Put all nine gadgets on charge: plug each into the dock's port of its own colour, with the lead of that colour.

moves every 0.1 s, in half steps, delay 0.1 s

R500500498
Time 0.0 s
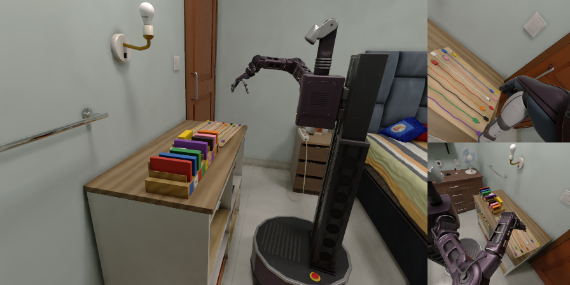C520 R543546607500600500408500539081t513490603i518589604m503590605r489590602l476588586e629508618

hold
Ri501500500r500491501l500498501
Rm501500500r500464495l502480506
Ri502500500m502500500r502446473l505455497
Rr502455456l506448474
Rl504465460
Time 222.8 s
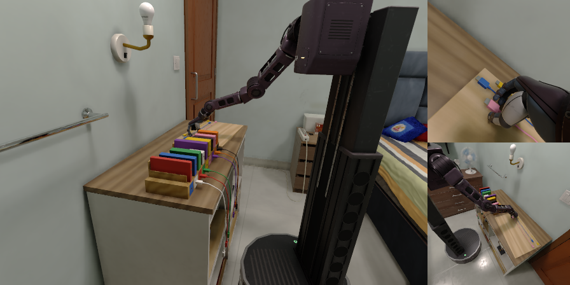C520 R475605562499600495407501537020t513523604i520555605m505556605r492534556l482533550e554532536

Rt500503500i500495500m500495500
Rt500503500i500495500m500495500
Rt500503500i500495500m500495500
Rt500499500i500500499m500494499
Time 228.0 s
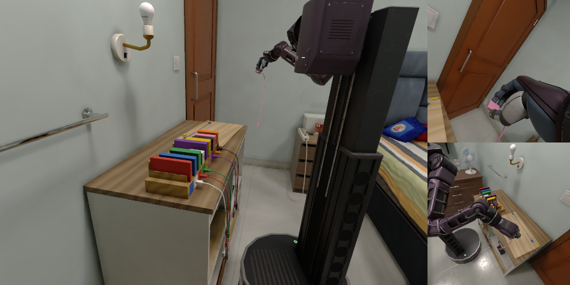C520 R573517615474593527479467592011t512527604i520549605m505551605r491536547l482535543e636515544

R527608487471526497500
R508616479476522501500e486540471
R497620474480522500500e482546466
R492616469486520502500e475552457
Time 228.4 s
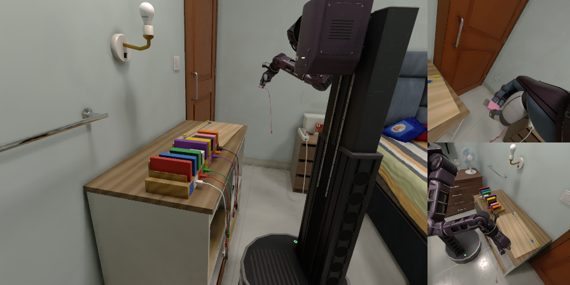C520 R579541612478597512497487599011t512527604i520549605m505551605r491536547l482535543e635521538

R489616463491520505500e471556447
R489616461495520507500
R489614461495518507500
R489610463495518507500
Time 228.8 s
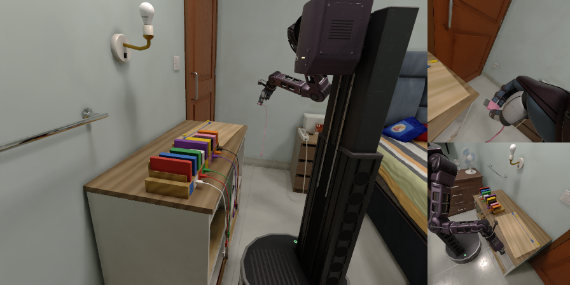C520 R577566605475597509512494599011t512527604i520549605m505551605r491536547l482535543e629533527

R492600467495518507500
R493572475495518507500
R496544482495518507500
R499520492498512504500t503520493i498486495m500492497
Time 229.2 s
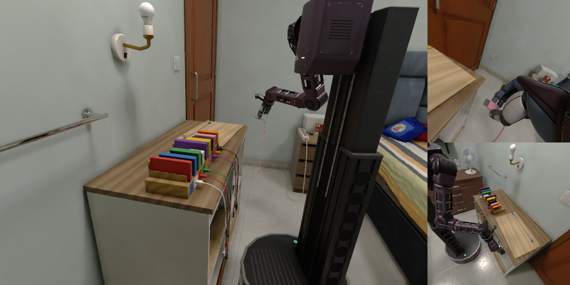C520 R575585599471595508525499597011t512527604i520549605m505551605r491536547l482535543e621542516

hold
hold
R498498498
hold
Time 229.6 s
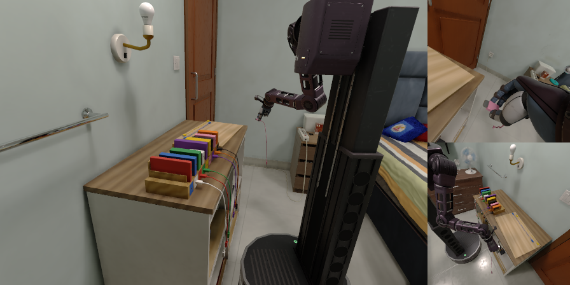C520 R575587598470595509529500596011t511526604i522548605m505551606r491536547l482535543e619543514

hold
hold
B500502501
Rt505521492 B501509504
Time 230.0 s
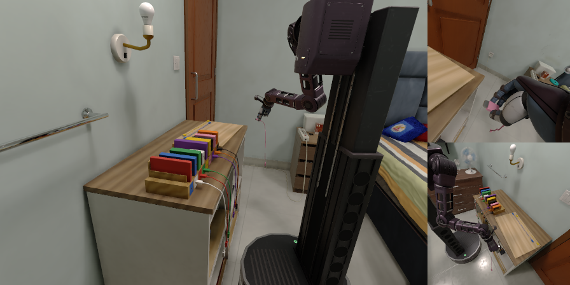C520 R575587598470595509529500596011t511526604i522548605m505551606r491536547l482535543e619543514

B502518507
B503528511
B503537515
B504545519
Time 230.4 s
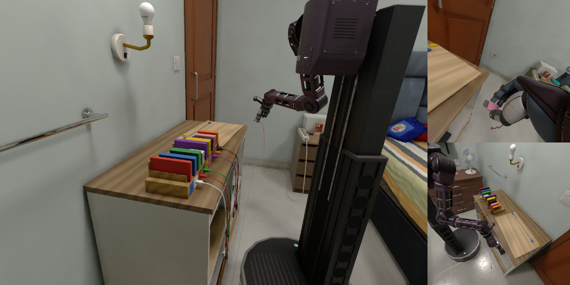C520 R571587588470595508526500596011t511526604i522548605m505551606r491536547l482535543e617543507

B504552522
Rt506521492i496487494 B505557524
B505561525
B505566527
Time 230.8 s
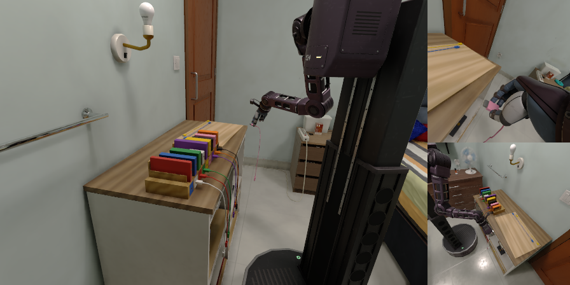C520 R560587562470595506520500598011t512526604i522548605m505551606r491536547l482535543e612543485

B505568528
B505568529
B505568528
B505565527
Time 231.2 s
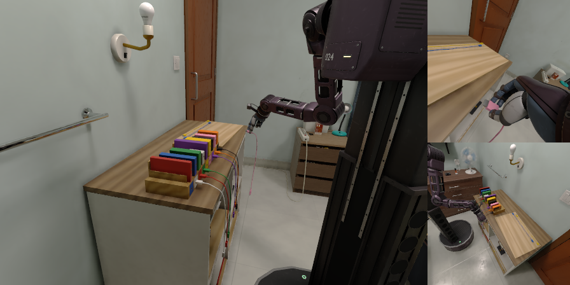C520 R550587527469595504511500599011t512526604i522548605m505551606r491536547l482535543e608543456

B505562525
B505557524
B504551521
B503543518
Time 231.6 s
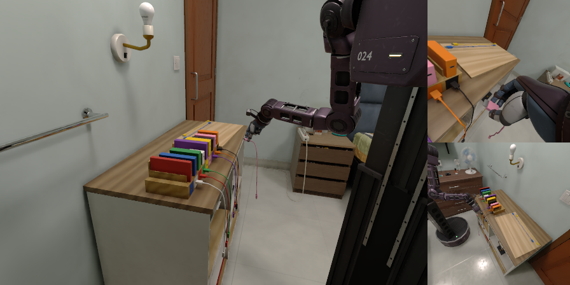C520 R543587497469595501503500600011t512526604i522548605m505551606r491536547l482535543e606543429

Ri495486494 B503536515
B503528512
B502518508
B501509504
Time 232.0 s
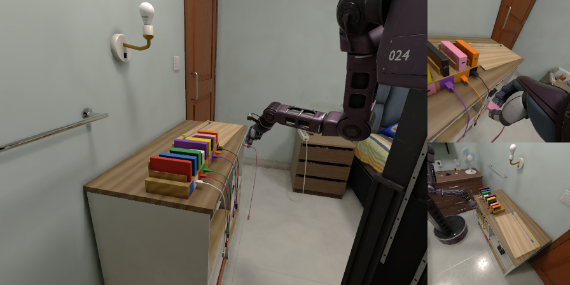C520 R540586479469595500499500600011t513526604i518549606m505550605r491536547l482535543e606543413

Ri499486494m500495498
hold
hold
hold
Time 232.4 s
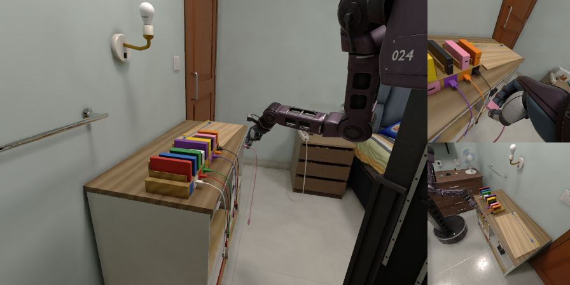C520 R540587478469595500499500600011t514526604i518549606m505549605r491536547l482535543e606543411

Rt502521492
hold
hold
hold
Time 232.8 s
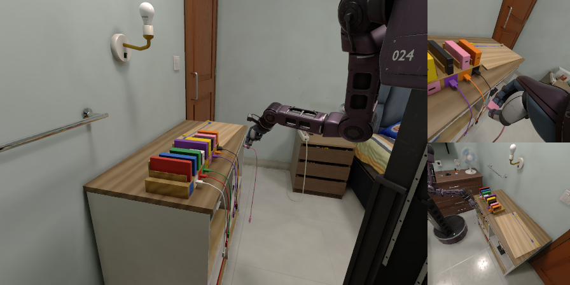C520 R540587478469595500499500600011t513526604i518549606m505550606r491536547l482535543e607543411

hold
Rt501521492
hold
hold
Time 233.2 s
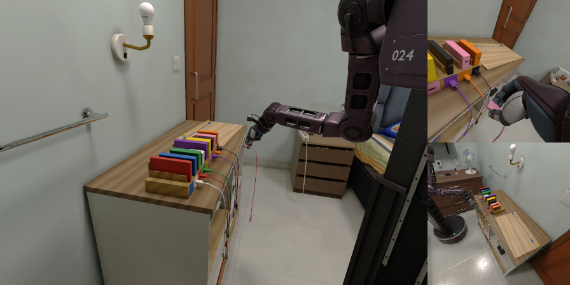C520 R540587478469595500499500600011t513526604i518549606m505550606r491536547l482535543e607543411

hold
hold
hold
hold
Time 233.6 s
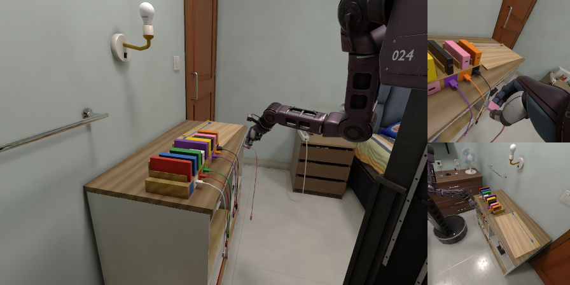C520 R540587478469595500499500600011t511527604i518549605m505551606r491536547l482535543e607543411

Rt504520493m500492497
hold
hold
hold
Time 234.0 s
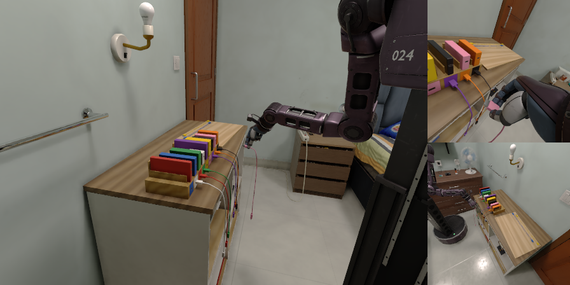C520 R540587478469595500499500600011t512526604i518549605m506550606r491536547l482535543e607543411

hold
hold
hold
hold
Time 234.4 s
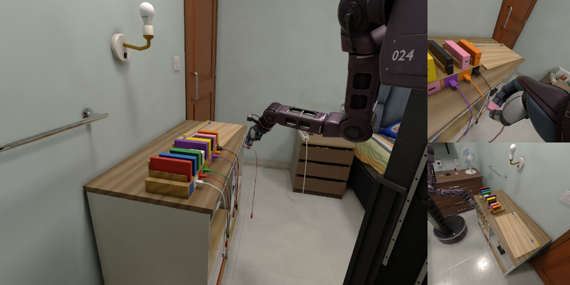C520 R540587478469595500499500600011t512526604i518549605m506550606r491536547l482535543e607543411

hold
hold
hold
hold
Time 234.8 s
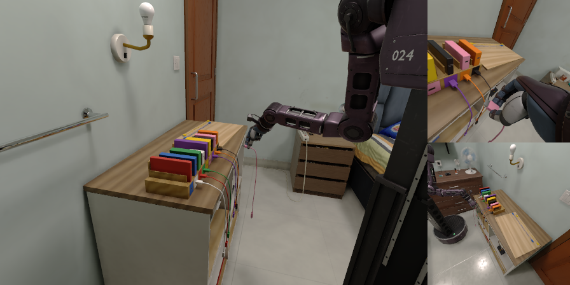C520 R540587478469595500499500600011t512526604i518549605m506550606r491536547l482535543e607543411

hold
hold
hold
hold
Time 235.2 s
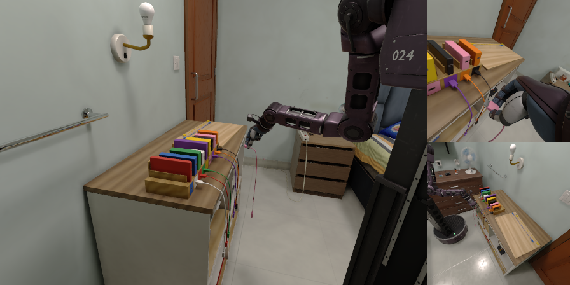C520 R540587478469595500499500600011t512526604i518549605m506550606r491536547l482535543e607543411

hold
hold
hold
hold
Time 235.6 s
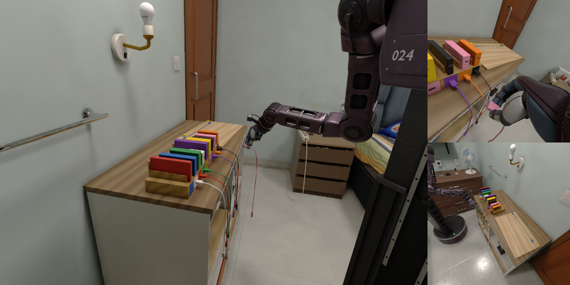C520 R540587478469595500499500600011t512526604i518549605m506550606r491536547l482535543e607543411

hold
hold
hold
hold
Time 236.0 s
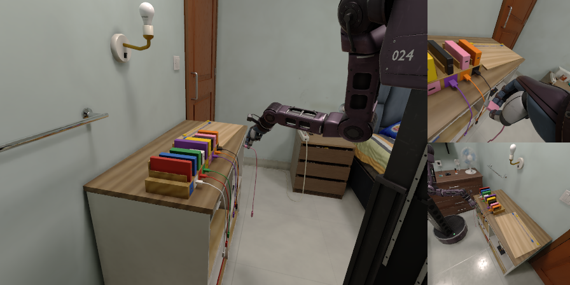C520 R540587478469595500499500600011t512526604i518549605m506550606r491536547l482535543e607543411

R494502497500502498500
R463520490499508490500
R428538487498516482500
R408544485499522476500
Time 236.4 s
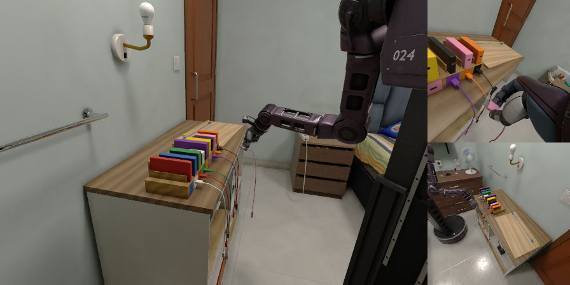C520 R535590477474596500503501600011t512526604i518549605m506550606r491536547l482535543e602544411

R407544483499522476500
R411542485497520478500
R416538486497520478500
R431526494500514486500
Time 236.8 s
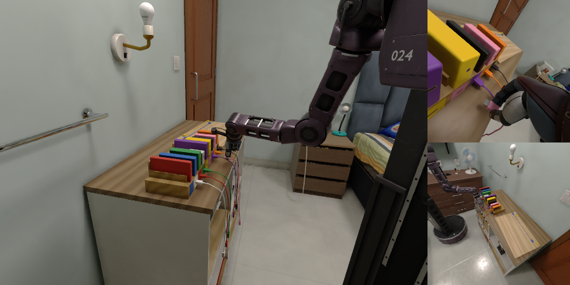C520 R516600474491600501519501598011t512526604i518549605m506550606r491536547l482535543e575547410

R448514500501506494500
R468504502500502498500
R486500502
R496498500
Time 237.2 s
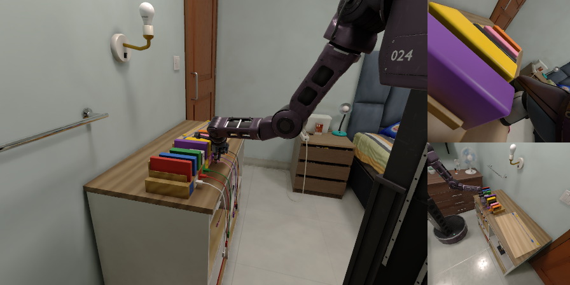C520 R506603475496600502524499597011t512526604i518549605m506550606r491536547l482535543e558543413

hold
hold
hold
hold
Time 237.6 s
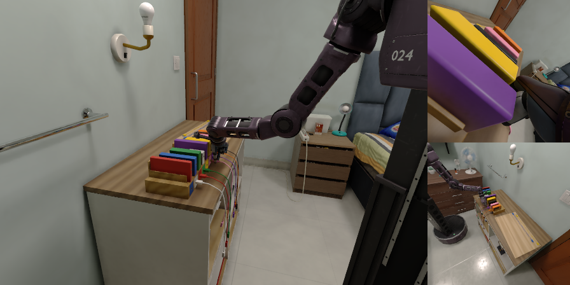C520 R506603475496600501524500597011t512526604i518549605m506550606r491536547l482535543e557542413

hold
R498500498
R494500501
R494498501
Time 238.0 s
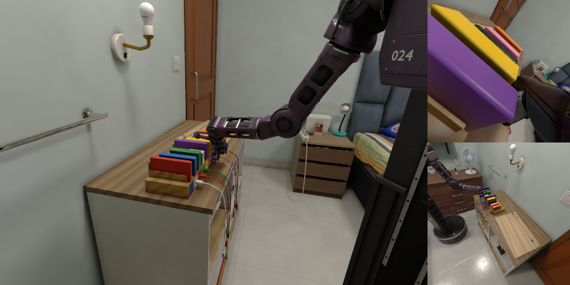C520 R505603475496600501524500597011t512526604i518549605m506550606r491536547l482535543e557542413

R496498500
R496498500t504520493i499487494m499492496
hold
R498496500
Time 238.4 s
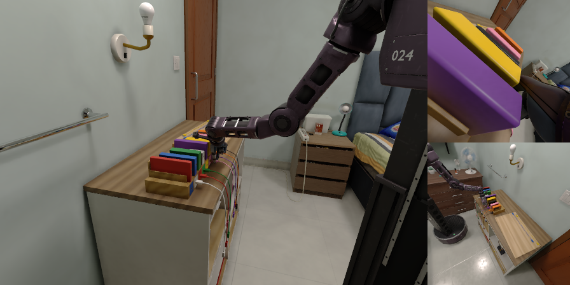C520 R505603475496600501524500597011t511526604i519548605m505550606r491536547l482535543e556541414

R498494498
R498494496i499488495
R497498492
R495500493
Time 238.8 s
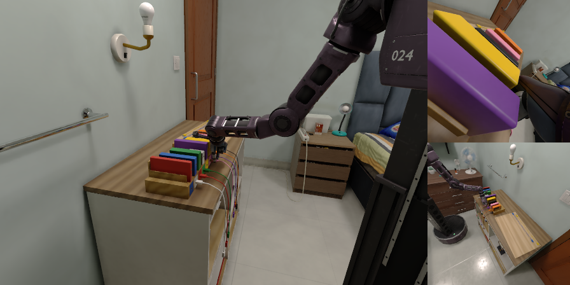C520 R505602475496600501524500597011t511526604i520548605m505550606r491536547l482535543e556541414

R495502495t506521493i497490496
hold
R496502500
R498502504
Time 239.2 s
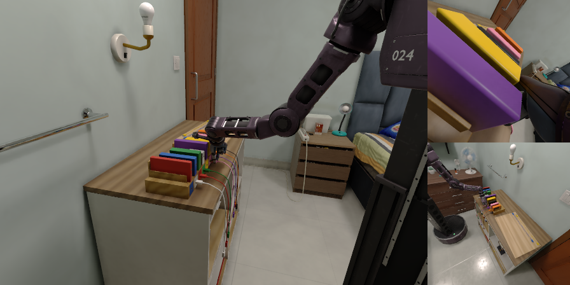C520 R504603474496600501524500597011t510526604i520548605m505551606r491536547l482535543e555541413

R499500506
R498498504
R498496504t508521492i498489495
hold
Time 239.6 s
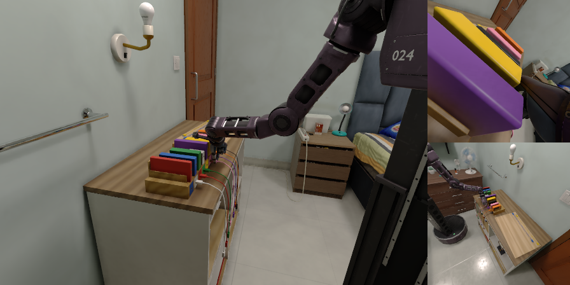C520 R504603475496600501524500597011t510526604i520548605m505551606r491536547l482535543e555541414

R500498502
hold
R500498498
hold
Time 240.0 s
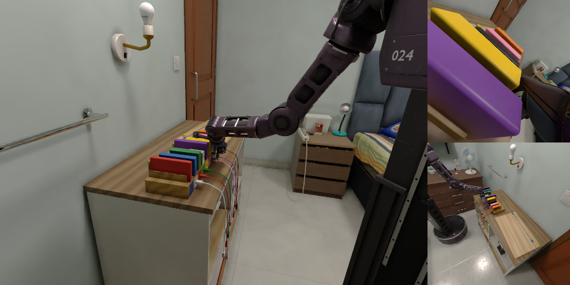C520 R505603476496600501524500597011t511526604i520548605m505551606r491536547l482535543e555541414

hold
hold
hold
R500498500
hold
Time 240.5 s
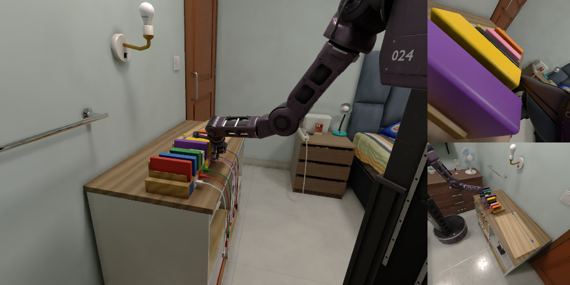C520 R505603476496600501524500597011t511526604i520548605m505551606r491536547l482535543e555541414

hold
hold
hold
R500498498t508528488i497486494m499488494
R497498494t508529487i497485493
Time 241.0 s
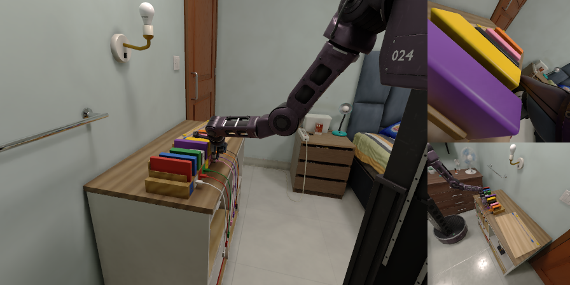C520 R505603476496600501524500597011t511526604i520548605m505550606r491536547l482535543e555541414

R493500493
R489500493t508529487i497484493
R485498496
R481498496
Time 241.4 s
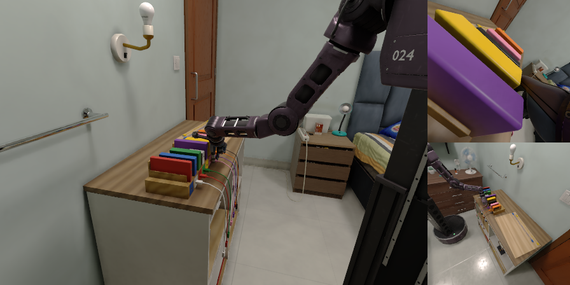C520 R504603475496600501524500597010t513527604i519549605m504550605r491536547l482535543e555541414

R482498498
R482500500t506528487i498481491m500490495
hold
hold
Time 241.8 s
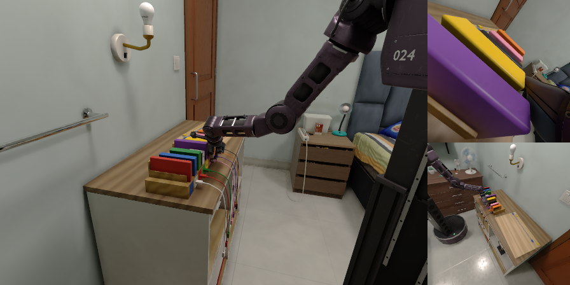C520 R503603475496600501524500597010t513527604i521549605m504550605r491536547l482535543e553540414

Rt503529486i495485494m500487493
hold
hold
hold
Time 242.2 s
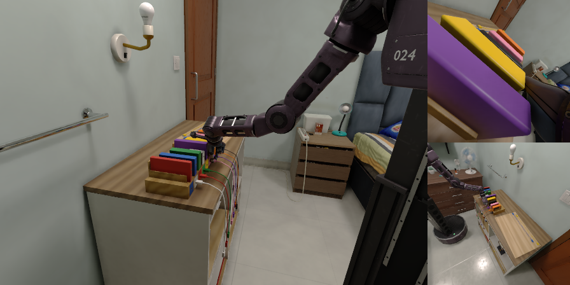C520 R502603475496600501525500597010t511527604i519550606m503550605r491536547l482535543e552540415

Rt506528488i499483493
Rt504522492i499487495m502489495
R496498497t501508498i499495499m501496499
R499498494t499499500i499501500m499501500
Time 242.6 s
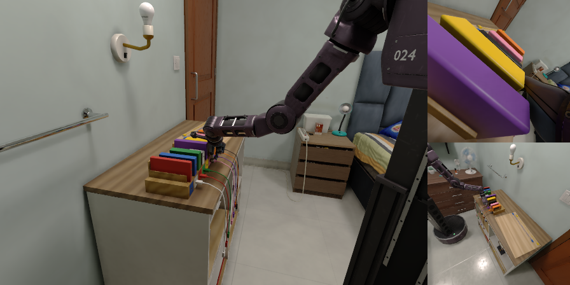C520 R502603475495600502524500597010t512527604i520550606m504550605r491536547l482535543e553540414

R501500494t499497500i499503500m498503500
R501498494t500495499i499505499m499505499
R505486493500498498500t500493499i500508499m501508499r500499503l500499503
R509470495500496500500t501495500i501508499m502507500
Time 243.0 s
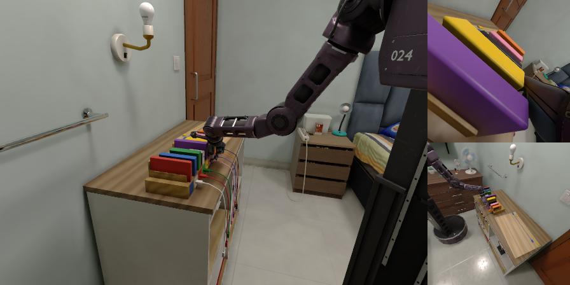C520 R502602475496600501524500597019t511523604i518554606m502555605r491536547l482535543e554541414

R518456498500488502500t501498501i501504500m502503501r500498506l501498505e545516503
R528450499498478504500i501500501r500499503l500500503e565518506
R536446500499470506500i501498500m501499500
R540440499499468508500r500500502l500500501
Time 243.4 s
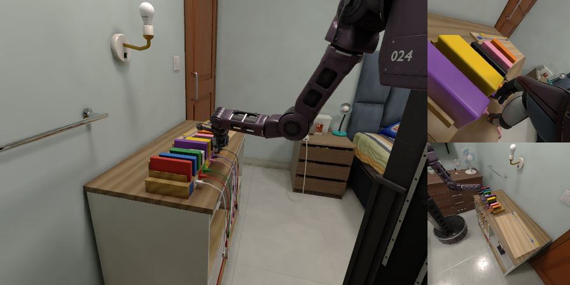C520 R508591475493600500509501600026t512520605i520559606m504559606r491534552l481534547e567545414

R540440499499466506500l500500501
R540442499501466506500
R538440499501466508500r500500502l500500501
R538440499499468508500
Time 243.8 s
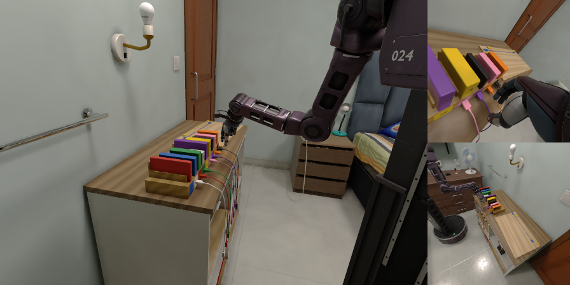C520 R516580475488599498487500599026t512520605i520558605m505559605r491534554l481534548e580546416

R538442499499468506500
R536446498499468506500r500500501
R522466497498480504500
R506488499
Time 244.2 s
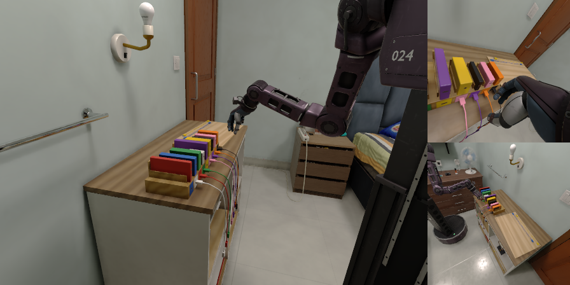C520 R523568475484599494464500593026t512520605i520558605m505559605r492534555l481534549e594542421

hold
hold
hold
hold
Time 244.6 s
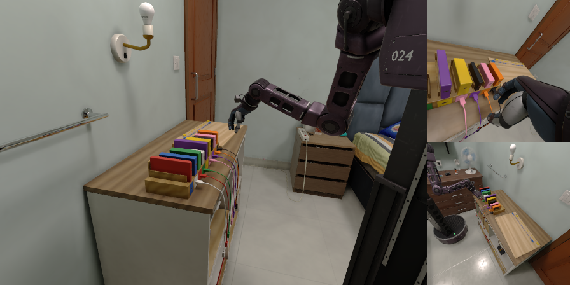C520 R523568475484599494464500593026t512520605i520558605m505559605r492534556l481534549e596542422

hold
R498500498
hold
hold
hold
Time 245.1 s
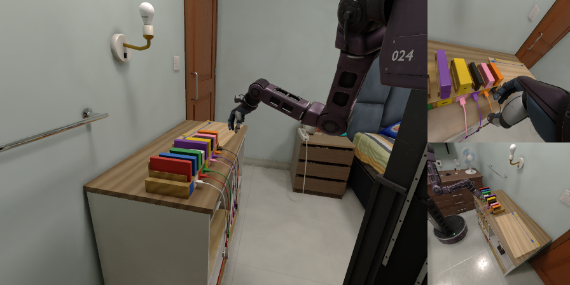C520 R523568475484599494464500593026t512520605i520558605m505559605r492534556l481534549e595542422

B500498500
B499493500
B497486499
B496478499
R500502504 B495470498
